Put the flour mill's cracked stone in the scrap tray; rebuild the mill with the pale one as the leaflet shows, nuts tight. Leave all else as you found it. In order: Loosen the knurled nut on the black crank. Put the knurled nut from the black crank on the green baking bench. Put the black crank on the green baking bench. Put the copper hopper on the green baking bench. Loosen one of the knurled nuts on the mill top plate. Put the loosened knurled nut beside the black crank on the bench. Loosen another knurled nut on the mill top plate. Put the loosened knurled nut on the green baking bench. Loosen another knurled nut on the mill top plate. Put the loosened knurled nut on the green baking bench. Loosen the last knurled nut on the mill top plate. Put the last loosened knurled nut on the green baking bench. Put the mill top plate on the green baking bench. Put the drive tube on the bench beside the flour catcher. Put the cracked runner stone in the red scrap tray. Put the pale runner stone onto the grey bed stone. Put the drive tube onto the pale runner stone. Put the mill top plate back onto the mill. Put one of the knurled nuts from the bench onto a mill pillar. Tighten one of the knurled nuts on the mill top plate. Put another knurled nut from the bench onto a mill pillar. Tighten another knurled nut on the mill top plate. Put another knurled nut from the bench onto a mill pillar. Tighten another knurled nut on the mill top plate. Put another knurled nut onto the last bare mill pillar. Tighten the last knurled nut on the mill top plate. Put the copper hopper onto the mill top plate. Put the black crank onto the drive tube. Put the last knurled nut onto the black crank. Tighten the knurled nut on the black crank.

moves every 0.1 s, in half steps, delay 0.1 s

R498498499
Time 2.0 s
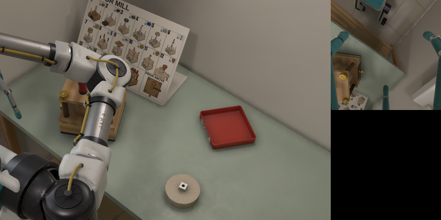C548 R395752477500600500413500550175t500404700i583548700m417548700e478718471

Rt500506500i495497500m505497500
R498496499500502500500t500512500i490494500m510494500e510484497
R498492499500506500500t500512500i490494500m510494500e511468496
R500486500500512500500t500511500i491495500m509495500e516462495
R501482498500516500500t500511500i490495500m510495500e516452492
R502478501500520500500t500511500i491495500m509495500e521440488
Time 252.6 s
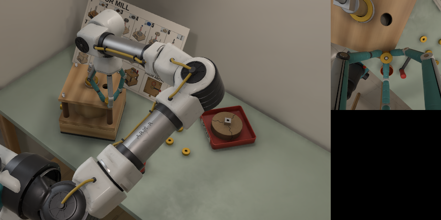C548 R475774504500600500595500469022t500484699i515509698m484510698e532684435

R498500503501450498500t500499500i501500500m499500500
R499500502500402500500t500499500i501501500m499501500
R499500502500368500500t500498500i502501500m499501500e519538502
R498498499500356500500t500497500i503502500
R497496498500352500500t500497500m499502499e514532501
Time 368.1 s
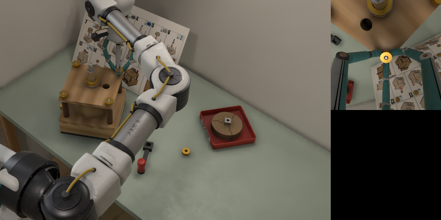C548 R481775541500600500510500599022t500483699i516508699m485509699e517709456

R498498499500650500500
R498498499500650500500
R498498499500650500500e497490500
R498498499500650500500
R498496499500650500500
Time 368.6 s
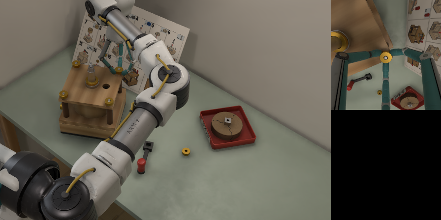C548 R481775541500600500594500534022t500483699i515508699m485509699e517708456

R498498499500650500500e497486498
R498498499500640500500
R497498498500600500500
hold
hold
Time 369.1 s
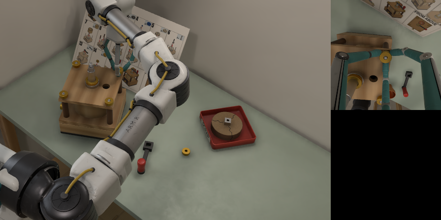C548 R481775541500600500581500442022t500482699i515508699m485508699e517705455

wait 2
R498498499500502500500t500510497i488494496m511492496
R498498499500494500500t500503499i496498499m504497499
R497498498501454498500t500499500i501500500m499500500
R497498498501404498500t500499500i501501500m499501500
R497498498500370500500t500498500i502501500m499502500e498514506
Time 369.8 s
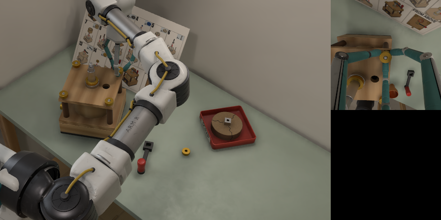C548 R481775541500600500584500445024t500481699i516509699m483508699e517705455

R498498499500356500500t500498500m499502500
R497498500500352500500e498510503
R498498499500350500500i501500500m498502500
R498498499500350500500
R498498499500350500500i501501500e498512503
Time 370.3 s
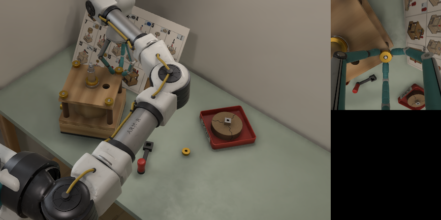C548 R481775541500600500590500544029t500479699i518510699m482510699e517707456

R496498499500350500500i501501500
R496498499501350498500t500499500
R496498499500350500500e496512505
R498498499500350500500m499500500
R498498499500352500500i501501500e498506503
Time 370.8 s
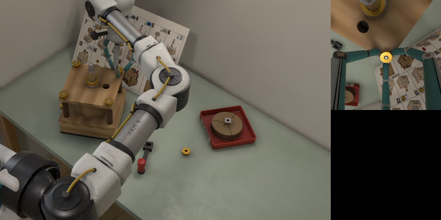C548 R481775541500600500499500600031t500478699i519511699m481511699e517710456

R497498498500352500500
R497498498500350500500
R496500499500350500500e496506502
R497498500501350498500
R497498500501350498500i501499501
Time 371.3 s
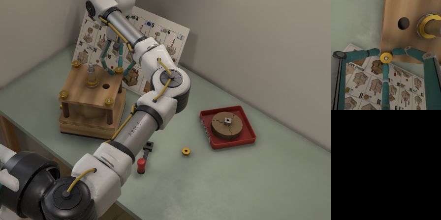C548 R481775540499600500410500543033t500478699i519512699m480511699e517712456

R497498498501350498500
R498498499500350500500e498508503
R498498499500352500500
R498498499500360500500t500501500i498498500m502500500
R496500499500398500500t500504501i495497500m504498501
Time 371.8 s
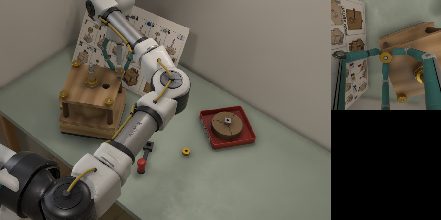C548 R481775541500600500422500437033t500478699i520511700m480511699e517713456

R496500499501452498500
R497498500501526498500t500504500i496497500m504498500e499496502
R498500499500584500500t500504498i495497498m505497498
R498500499500620500500t500511496i486493495m513492495
R498500499500634500500t500517494i477489491m521485491e497492500
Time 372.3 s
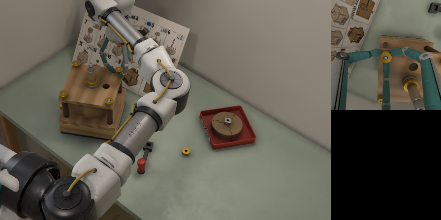C548 R481775541500600500438500421024t500482699i516508700m484511700e517713456

R498498499500636500500t500518494i475489490m522484490
R498498499500638500500
R498498499500638500500m521483490
R497498500500638500500e498498503
R497498500500636500500i475490490
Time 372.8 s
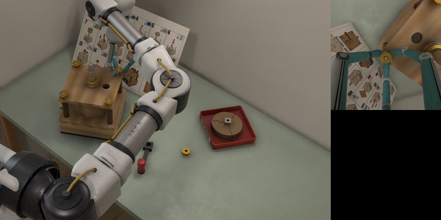C548 R481775540500600500401500511021t500484698i515508699m485510699e517712456

R497498500500636500500e496490502
R498498499500636500500
R500498500500638500500
R500498500500638500500e498496503
R500498500498638499500
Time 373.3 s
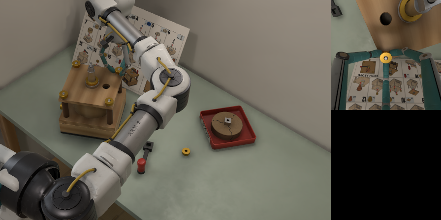C548 R481775540500600500457500590021t500483698i514508699m485510699e517711456

R498498499498638499500i474492490m519480490
R498498499500638500500e498490499
R500498497500638500500
R501498498500638500500m522484490
R501498498498636499500e494490501
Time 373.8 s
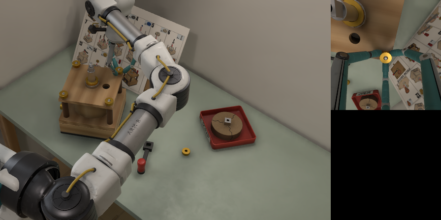C548 R481775541499600500555500583021t500483698i514509699m484508699e517709456

R500498497498636499500i476489490
R500498497498638499500
R500498497501630498500
R500498497501592498500i473494490m517477491
R498498499501548498500
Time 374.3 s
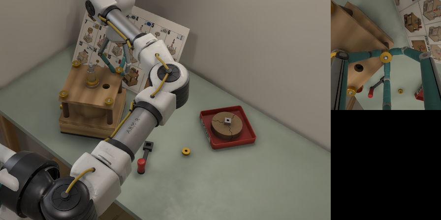C548 R481775541500600500600500497021t500483699i516506699m487511698e517707456

R498498499500518500500i472495490m516479491
hold
Ri471497490m516478491
hold
Rt500509497i486498496m509489496
Rt500500499i500499500m501500500
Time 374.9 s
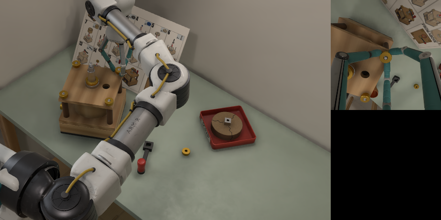C548 R481775541500600500597500476023t500481699i517505699m487511699e517707455

Rt500499500i501500500m499500500
Rt500499500i501501500m498501500
Rt500499500i501502500m497501500
hold
R497486498t500495500i505504500m494502500e496492502
R497464498t500487500i509508500m487505501e493476500
R496432495500496500500t500483501i513511501m483507501
R496404489500490500500t500484500i513510500m484507500
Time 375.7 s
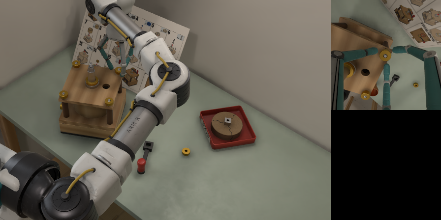C548 R481772540500600500597500476046t500469699i525512699m476516699e517705455

R497390468500484500500t500491500i509507500m491504500
R498388439500480500500
R502406404500478500500
R502440374500478500500e578466426
R501480356498478499500
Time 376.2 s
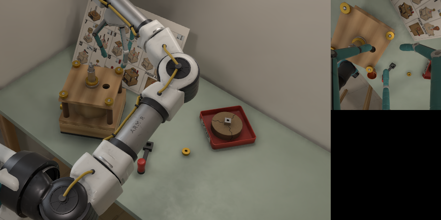C548 R481750529500600501599500488071t500457699i536521699m464521699e521695449

R501508348498478499500
R500528347497478500500
R500540350497478500500
R500554357496478502500
R498574366497478500500
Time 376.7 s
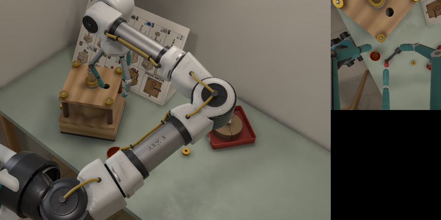C548 R482754497500600502600499505071t500457699i536521699m464521699e540694430

R499596384497478500500e553550432
R498616409497478500500e546562445
R498626436497478500500e531566466
R496628462497480500500
R496616479499482502500
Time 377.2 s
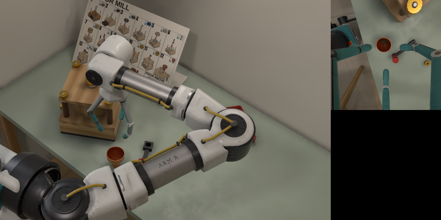C548 R483777476500600501598500522071t500457699i536521699m464521699e551705417

R496602492500484500500
R498582496500488500500
R496564499500490500500
R496542499
hold
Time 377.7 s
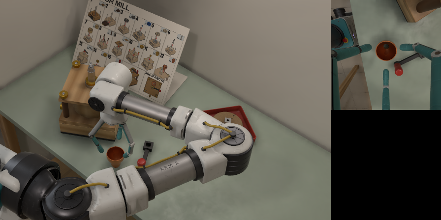C548 R482796474500600500595500531071t500457699i536521699m464521699e553718417

R498506499
hold
hold
hold
R498514499
R500528500
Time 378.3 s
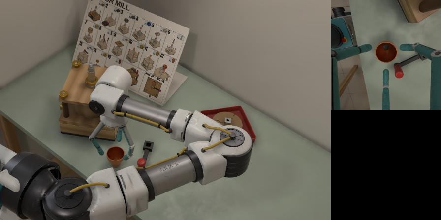C548 R482798474500600500595500532071t500457699i536521699m464521699e553720417

R500536500
R500530500t500502500i498499500m502498500
R497518498t500508500i493496500m507496500
Rt500512500i490494500m510494500
Rt500511500i491495500m509495500
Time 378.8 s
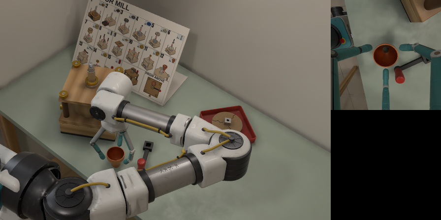C548 R483804474500600500595500532066t500461699i534520699m466519699e553724416

Rt500503500i495497499m505497499
Rt500507498i489493497m510494497
Rt500512497i482489495m516490495
Ri483490495
Rt500512497m515491496
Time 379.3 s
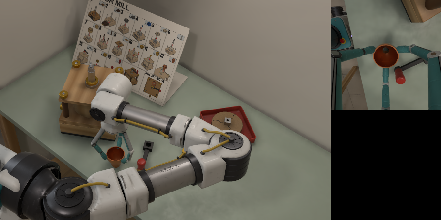C548 R483805474500600500595500532052t500467699i528516699m473516699e553724416

hold
R497494500500498500500
R497478500500496500500
R497456500500494500500
R498424499501488498500e502452494
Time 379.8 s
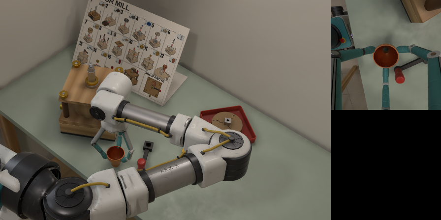C548 R483803474500600500594500533052t500467699i528517699m472516699e553723416

R498396499501484498500e502436491
R497366500500480500500e500424490
R496348502498478499500i485489496e497418490
R494338511498476499500e490414497
R492338524498476499500e477414510
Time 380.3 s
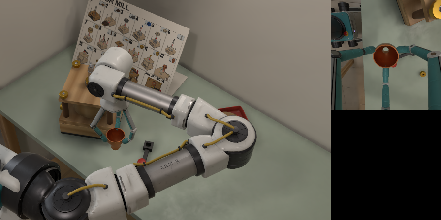C548 R483778475500600501589500545052t500467699i528516699m473516699e553710415

R484350551497476500500
R477366580499476502500
R470398613500474500500
R466428635500474500500
R461458648501476498500
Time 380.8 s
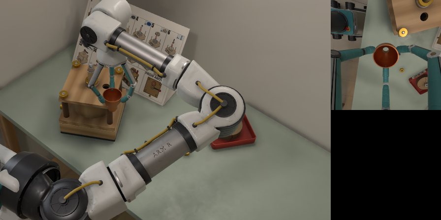C548 R479749490499600500579500561052t500467699i528516699m473516699e544694424

R460480653501476498500
R464506641501478498500
R470528620501480498500
R481552578503482500500
R490566540503486500500e489538522
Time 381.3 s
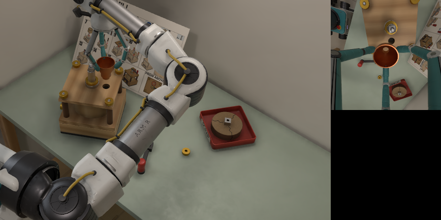C548 R472748520500600499568501574052t500467699i528516699m473516699e525694446

R499566512503488500500e509536504
R500552500503492500500e512530501
R498530499e508518499
hold
hold
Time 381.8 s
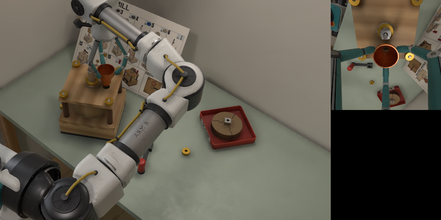C548 R472760523500600500562500578052t500467699i528516699m473516699e524701449

hold
hold
hold
R496500492508500499500
R495502486517500498500
R496504479526500495500
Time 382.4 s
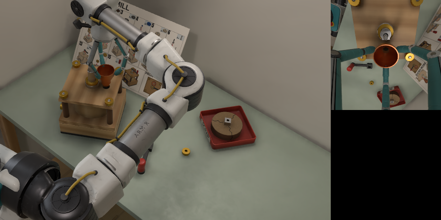C548 R472760523500600501562499578052t500467699i528516699m473516699e525701449

R494504478529500494500
R494506478529500494500
R494506481525500496500
R495506486
R495504494
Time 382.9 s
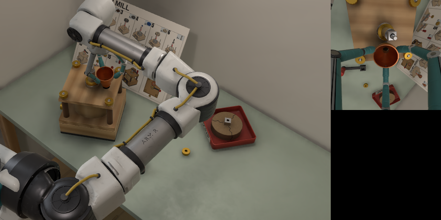C548 R471762521504598521562481576052t500467699i528516699m473516699e533702441

R497502498503500500500i485488495
R497500500
hold
hold
hold
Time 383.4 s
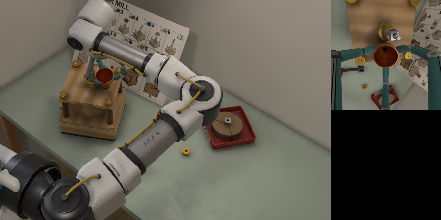C548 R471763520504597525562478576052t500467699i529515699m473516699e535703440

R497500498
hold
R497502498
R497502498
R497502498497500500500
R497500500493500500500
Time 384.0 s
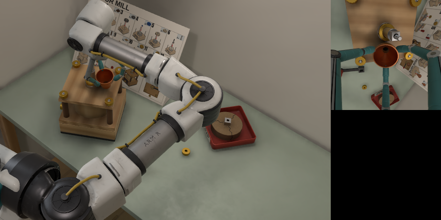C548 R471763520504597524562478576052t500467699i529515699m473516699e535703440

R498498506486500502500
R497498510480500503500
R499500514479500504500
R499502514480500503500i484490496m514490496
R499504514480500503500
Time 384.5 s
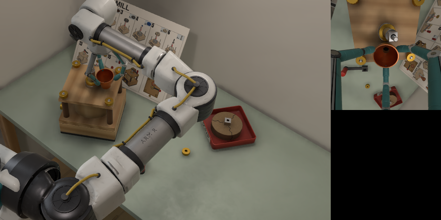C548 R471764521502599513562489578052t500467699i529515699m473516699e532703443

R498506513480498503500
R499506514482500501500
R500504510487500500500
hold
hold
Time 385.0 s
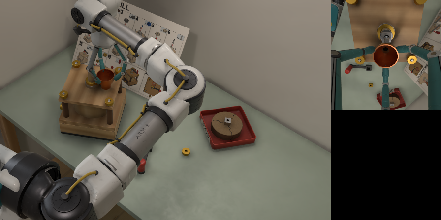C548 R472765523500600500562500579052t500467699i528516699m473515699e525704449

hold
Rt500511498i486490496m513492497
R498500499500500500500t500505499i494496499m506497499
Rt500499500i500501500m499500500
Ri501501500m499500500
Rt500499500i501501500m498501500
Rt500498500i502501500m498501500
Rt500496500i503502500m497502500
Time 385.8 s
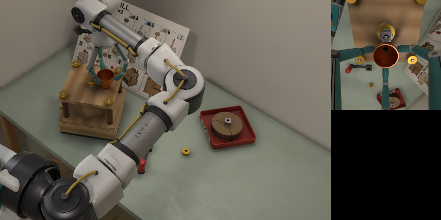C548 R472766523500600500562500579056t500464699i531517699m471516699e525704449

Rt500495500i505503500m495504500
Rm495503500
R496498499
Rt500499501m498502501
R497480500t500496501i503502501m496503501
R497454500i503502500m497502500e495476496
